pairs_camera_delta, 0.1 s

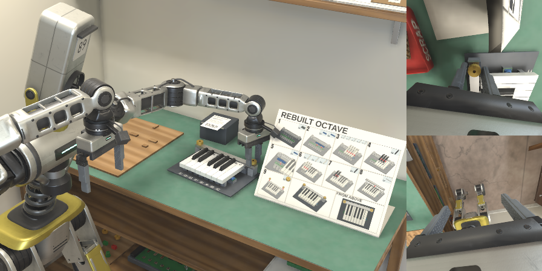R -237 95 1321, -2 89 46, -52 38 -77, 110. L 175 89 1958, 1 90 43, -79 27 -55, 31. Base. Camera 1033, 2 -89 -46

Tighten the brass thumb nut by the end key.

R: position x=+0 y=+0 z=+0 | L: position x=+0 y=+0 z=+0 rotation rx=-0.4 ry=-26.7 rz=-12.6
